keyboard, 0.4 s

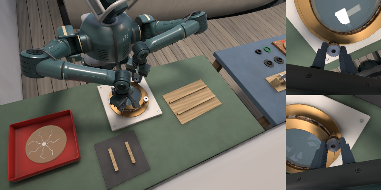R -20 710 382, 0 100 0, -54 0 -84, 27. L 48 711 551, 0 100 1, -94 0 35, 26. Base. Camera 1652, 10 84 53, 99 -11 0

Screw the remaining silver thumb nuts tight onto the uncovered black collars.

R> e51 j1 x10 L> e51 x10
